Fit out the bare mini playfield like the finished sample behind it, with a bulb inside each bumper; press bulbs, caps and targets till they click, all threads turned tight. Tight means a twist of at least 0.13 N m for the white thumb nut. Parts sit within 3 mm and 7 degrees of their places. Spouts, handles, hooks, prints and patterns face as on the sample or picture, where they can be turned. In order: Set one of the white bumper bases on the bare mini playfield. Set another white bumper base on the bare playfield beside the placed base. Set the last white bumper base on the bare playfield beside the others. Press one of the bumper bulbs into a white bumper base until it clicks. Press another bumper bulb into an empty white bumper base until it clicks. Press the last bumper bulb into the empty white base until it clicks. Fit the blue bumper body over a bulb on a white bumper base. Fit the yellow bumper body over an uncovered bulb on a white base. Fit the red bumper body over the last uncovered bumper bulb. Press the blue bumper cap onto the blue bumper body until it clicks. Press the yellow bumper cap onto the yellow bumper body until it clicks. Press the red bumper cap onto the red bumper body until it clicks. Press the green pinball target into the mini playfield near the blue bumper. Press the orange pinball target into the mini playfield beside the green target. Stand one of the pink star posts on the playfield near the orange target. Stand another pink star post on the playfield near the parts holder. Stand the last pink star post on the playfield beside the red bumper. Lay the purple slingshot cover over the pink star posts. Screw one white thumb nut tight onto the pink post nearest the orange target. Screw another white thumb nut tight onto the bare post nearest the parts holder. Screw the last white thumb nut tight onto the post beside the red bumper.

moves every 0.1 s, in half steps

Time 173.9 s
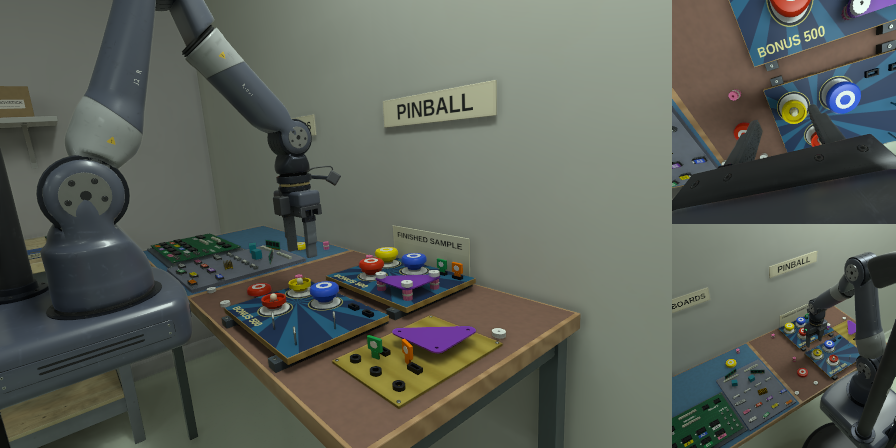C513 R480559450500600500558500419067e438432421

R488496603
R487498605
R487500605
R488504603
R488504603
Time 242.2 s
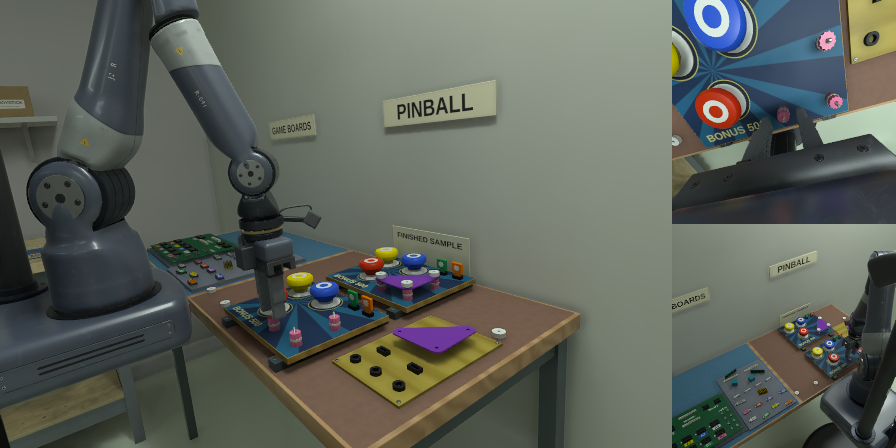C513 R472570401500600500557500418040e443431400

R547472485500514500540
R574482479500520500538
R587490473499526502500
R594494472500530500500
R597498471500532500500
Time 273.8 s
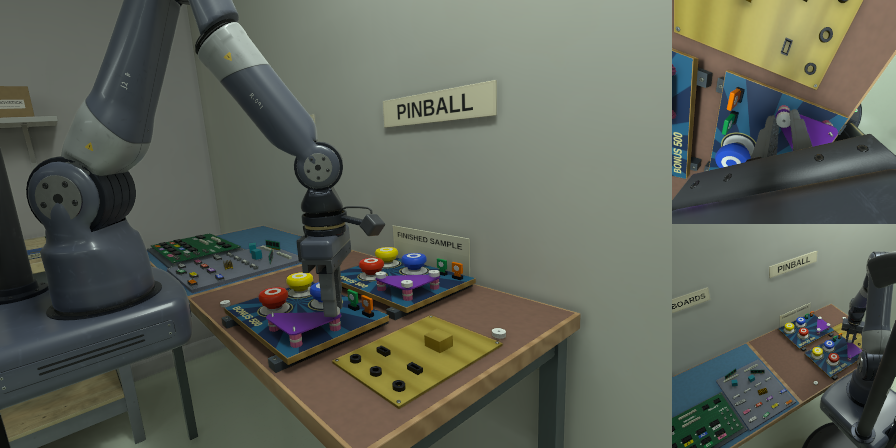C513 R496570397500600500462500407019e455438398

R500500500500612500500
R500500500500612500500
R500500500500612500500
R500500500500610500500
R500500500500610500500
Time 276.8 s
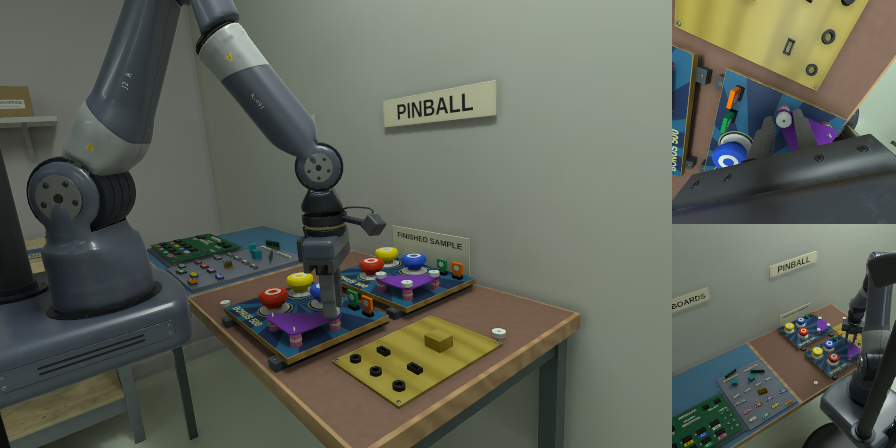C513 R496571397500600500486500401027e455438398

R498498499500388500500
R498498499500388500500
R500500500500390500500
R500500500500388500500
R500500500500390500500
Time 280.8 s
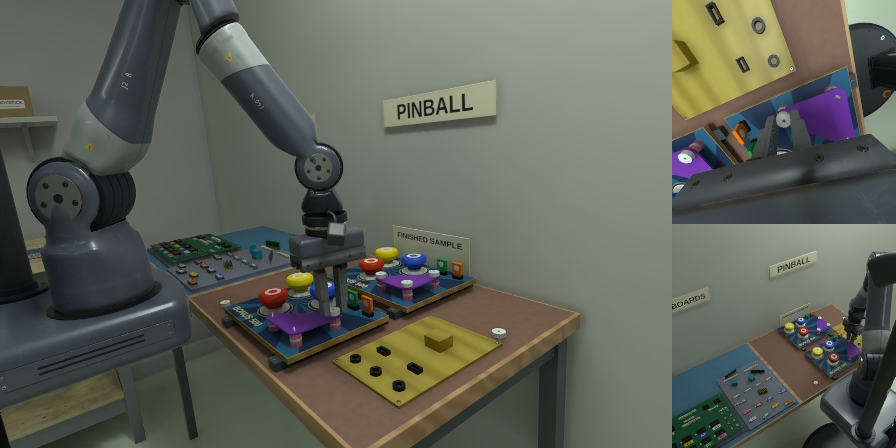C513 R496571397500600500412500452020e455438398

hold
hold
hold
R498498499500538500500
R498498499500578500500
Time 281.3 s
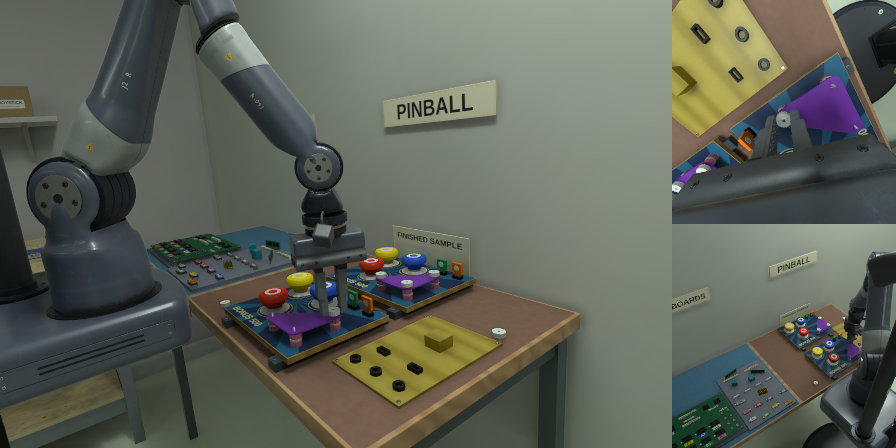C513 R496571397500600500402500479020e455438398

R498500499500592500500
R498500499500592500500
R498500499500592500500
R498500499500592500500
R498500499500594500500
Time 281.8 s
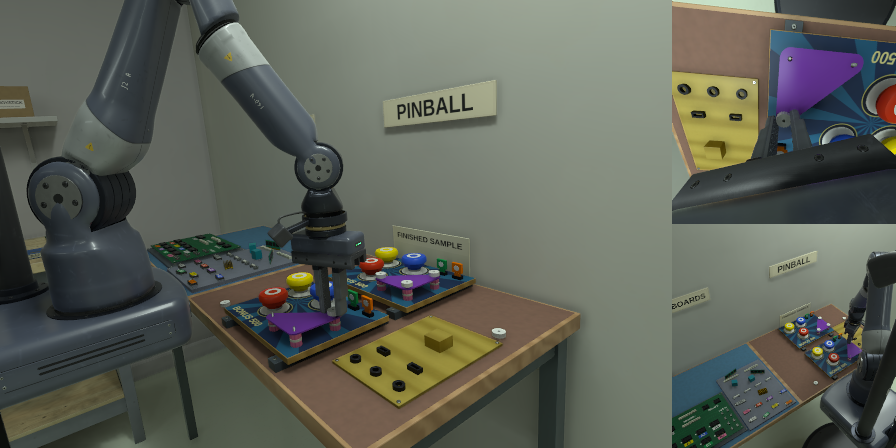C513 R496571397500600500421500561020e455438398

R498500499500592500500
R498500499500592500500
R498500499500586500500
R498500499500554500500
hold
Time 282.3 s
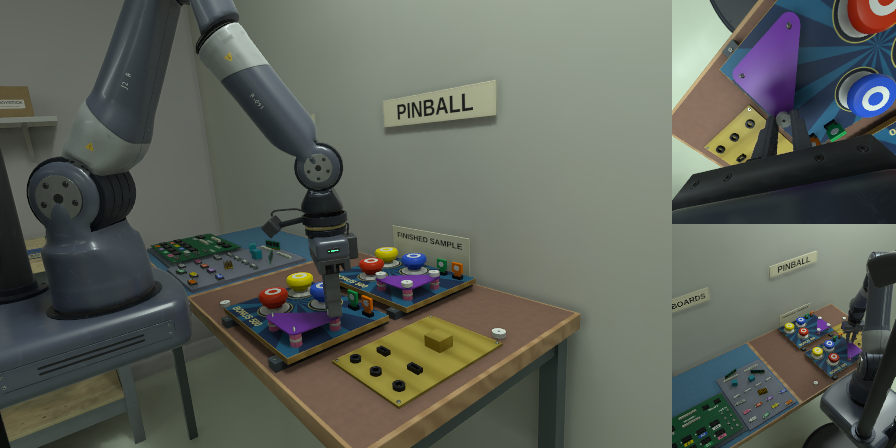C513 R496571397500600500484500599020e455438398

hold
R498500499500500500500
R498500499500492500510
R498500499500454500508
R498500499500412500500
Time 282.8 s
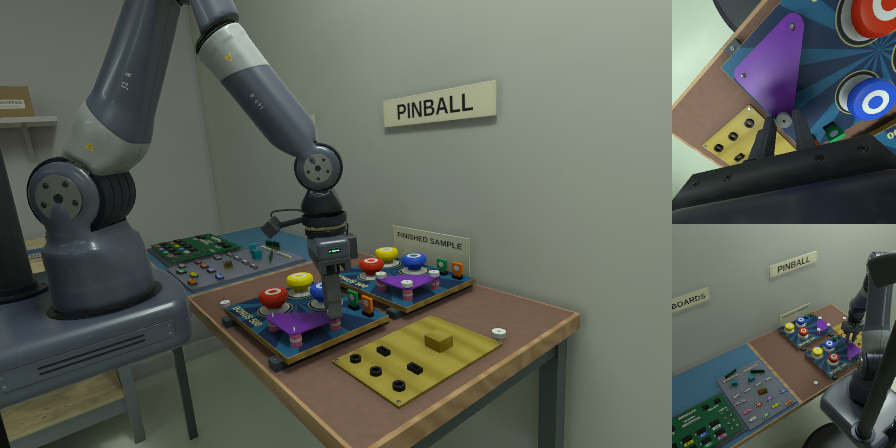C513 R496571397500600500471500596028e455438398

R500498500500392500500
R500498500500390500500
R500498500500388500500
R500500500500388500500
R500500500500388500500
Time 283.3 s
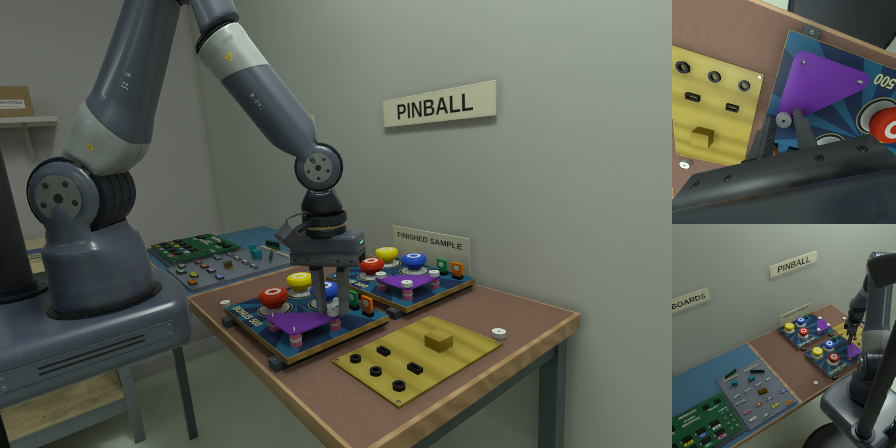C513 R496571397500600500403500524028e455438398

R500500500500388500500
R500498500500388500500
R500498500500388500500
R500500500500388500500
R498500499500388500500
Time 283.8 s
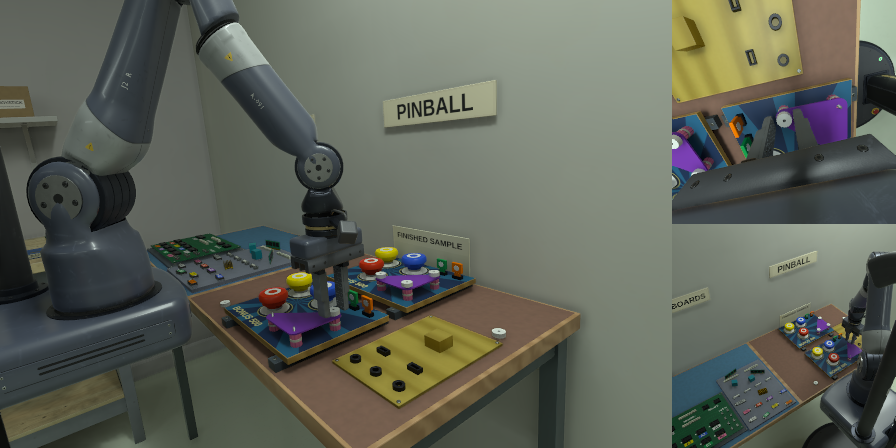C513 R496571397500600500430500429028e455438398

R498500499500388500500
R498498499500388500500
R500500500500388500500
R500500500500388500500
R500500500500388500500
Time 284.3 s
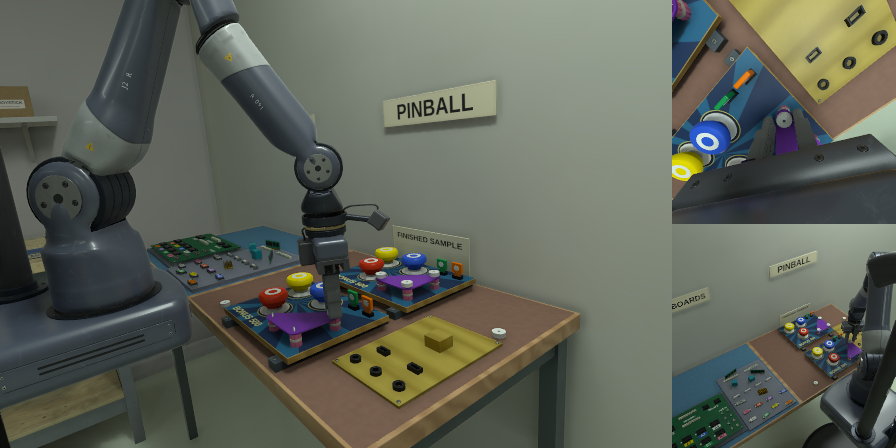C513 R496571397500600500527500404028e455438398

R500498500500390500500
R498498499500390500500
R498500499500388500500
R498500499500388500500
R500500500500388500500
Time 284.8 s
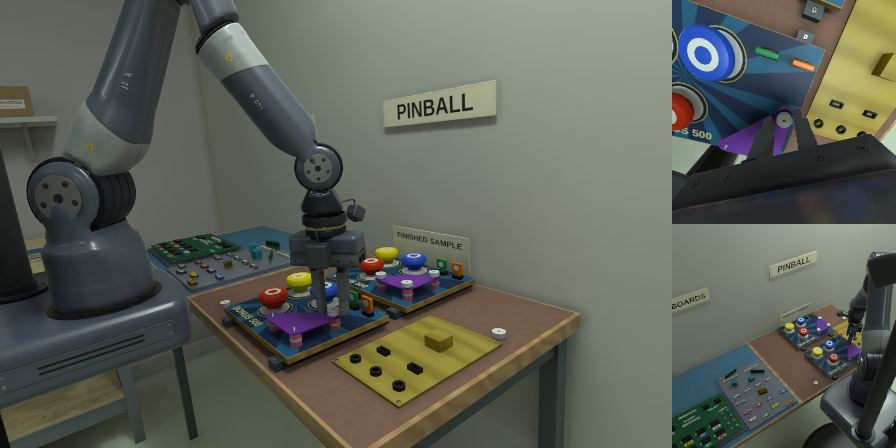C513 R496571397500600501597500475028e455438398

R500498500500390500500
R500500500500388500500
R500500500500386500500
R498500499500388500500
R498498499500388500500
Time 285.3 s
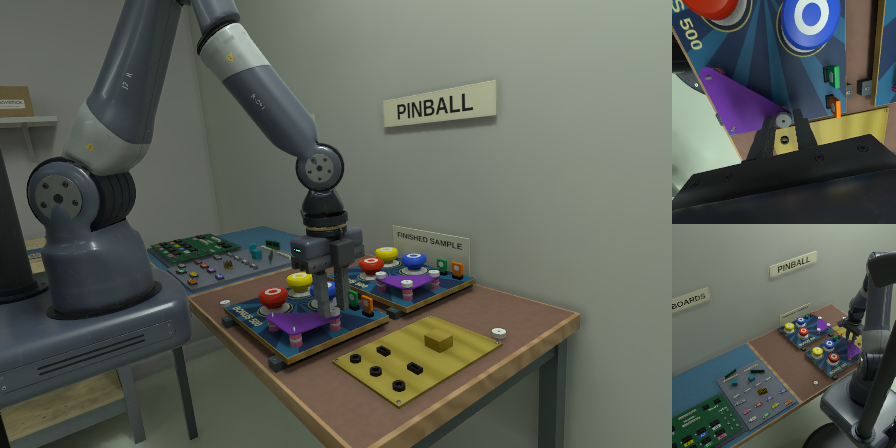C513 R496571397500600500570500571028e455438398

R500498500501404498473
R500500500501476498500
R498500499500552500500
R500500500500588500500
R500500500500596500500
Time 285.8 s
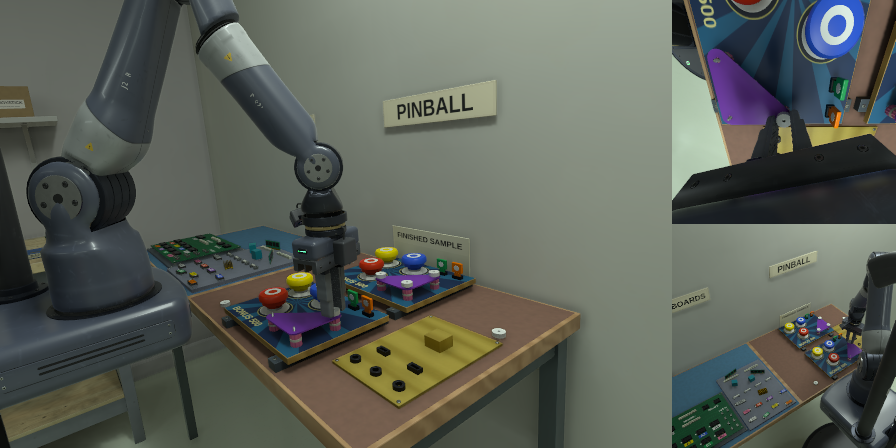C513 R496571397500600501568499573019e455438398

R500500500500596500500
R500500500500596500500
R500500500500596500500
R500500500500596500500
R500500500500596500500
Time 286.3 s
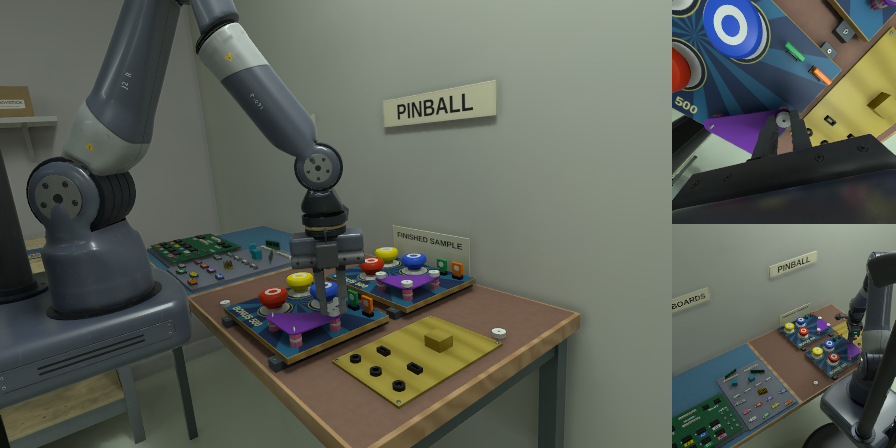C513 R496571397500600500600500492019e455438398

R500500500500596500500
R500500500500598500500
R500500500500590500500
R500500500500556500500
R500500500500520500500
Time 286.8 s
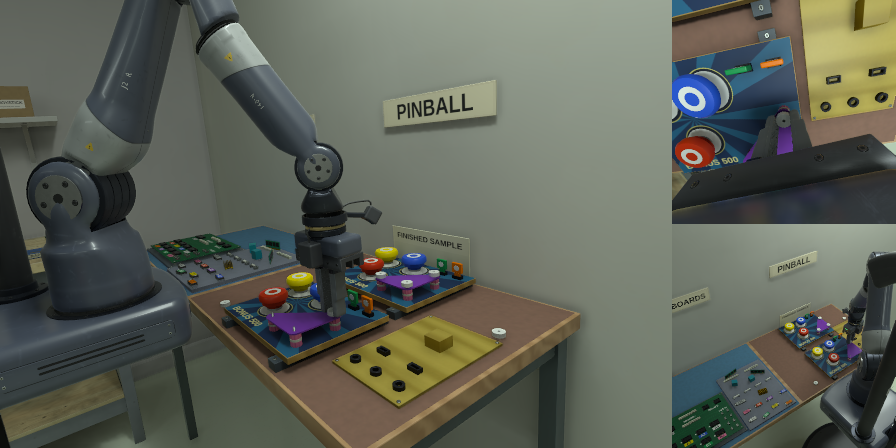C513 R496571397500600500567500426019e455438398

hold
hold
R500500500500542500500
R500500500500586500500
R500500500500602500500
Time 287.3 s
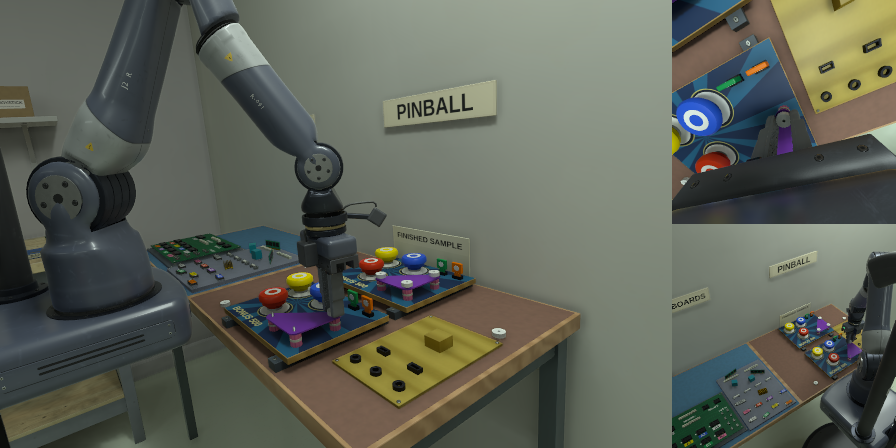C513 R496571397500600500537500407019e455438398

R500500500500604500500
R500500500500606500500
R500500500500604500500
R500500500500606500500
R500500500500606500500
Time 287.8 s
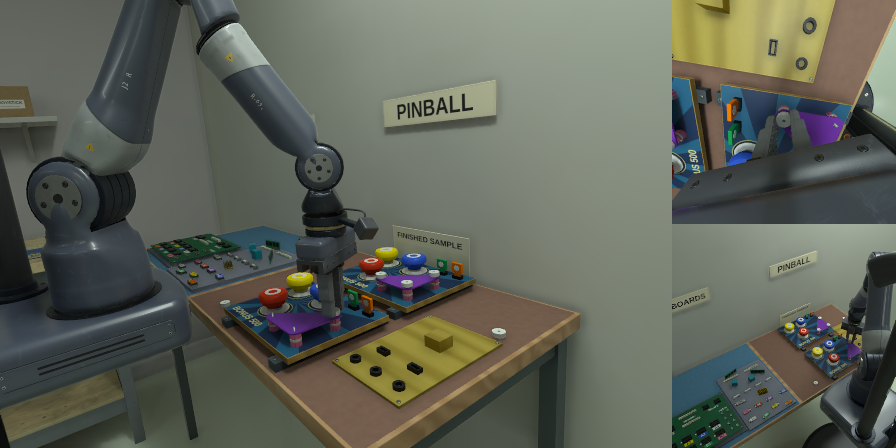C513 R496571397500600500444500417019e455438398

R500500500500606500500
R500500500500600500500
R500500500500566500500
hold
hold
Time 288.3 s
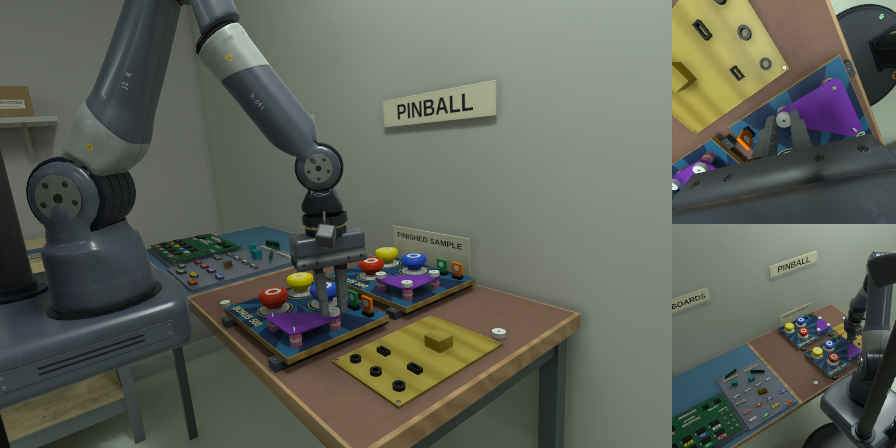C513 R496571397500600501405500468019e455438398

hold
R500500500500504500510
R500500500500502500508
hold
hold
hold
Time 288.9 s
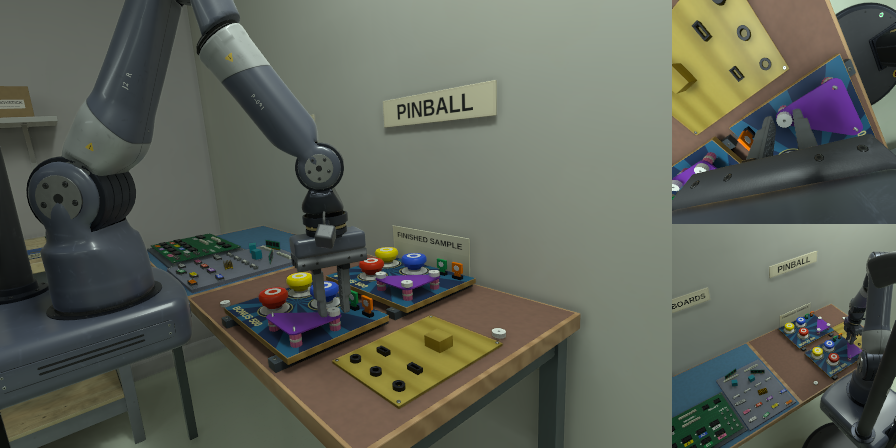C513 R497571397500600500405500469027e455438398

hold
R498500499500466500500
R498500499500430500500
R498498499500416500500
R500496500500420500500
